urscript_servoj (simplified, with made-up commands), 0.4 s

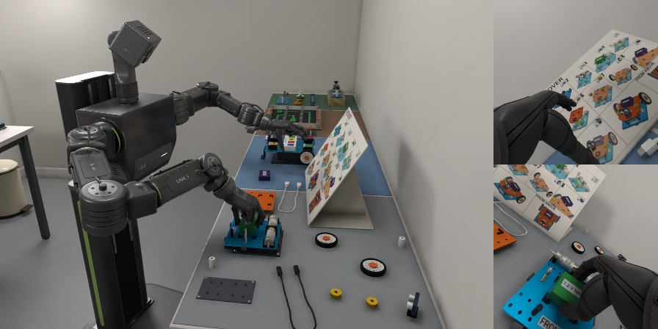R joints 81 46 -89 124 47 -68 73, 485 -75 64, 2 12 -99, 97 25 5, 39, tips 13 14 104, 19 65 105, 5 65 105, -8 35 48, -18 35 43. L joints 95 102 -104 137 15 -43 77, 468 381 144, 56 7 -83, -82 -10 -56, 81, tips 13 11 103, 20 -89 104, 5 -89 105, -9 -33 56, -18 -32 50. Torso joints 617. Base. Camera 889 -981 645, -38 84 -38, 91 40 -1
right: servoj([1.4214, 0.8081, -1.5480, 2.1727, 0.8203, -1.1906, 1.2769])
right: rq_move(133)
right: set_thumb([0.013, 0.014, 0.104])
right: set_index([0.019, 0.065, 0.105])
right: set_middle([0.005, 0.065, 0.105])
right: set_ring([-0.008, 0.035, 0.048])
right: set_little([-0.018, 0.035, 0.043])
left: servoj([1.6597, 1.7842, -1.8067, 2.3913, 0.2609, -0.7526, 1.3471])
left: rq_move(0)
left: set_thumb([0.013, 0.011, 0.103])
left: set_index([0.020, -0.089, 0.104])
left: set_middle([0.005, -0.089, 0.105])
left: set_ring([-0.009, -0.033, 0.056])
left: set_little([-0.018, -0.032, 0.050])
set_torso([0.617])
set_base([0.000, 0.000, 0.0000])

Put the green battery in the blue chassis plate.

right: servoj([1.4637, 0.7556, -1.6190, 2.1682, 0.7793, -1.2527, 1.3170])
right: rq_move(179)
right: set_thumb([0.014, 0.036, 0.099])
right: set_index([0.019, 0.053, 0.103])
right: set_middle([0.005, 0.054, 0.102])
right: set_ring([-0.008, 0.035, 0.047])
left: servoj([1.6596, 1.7846, -1.8078, 2.3917, 0.2589, -0.7521, 1.3484])
left: set_thumb([0.013, 0.010, 0.103])
left: set_little([-0.018, -0.032, 0.051])
set_base([0.000, 0.000, -0.0001])
